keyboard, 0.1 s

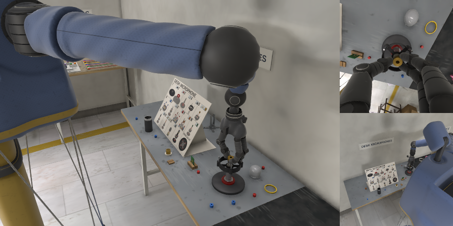R 230 654 891, 1 100 -1, 63 -1 -78, 14, tips 0 -19 176, 15 18 178, -15 18 178. Base. Camera 797, -1 45 89, 100 3 0

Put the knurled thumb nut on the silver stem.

> a1 f1 x14
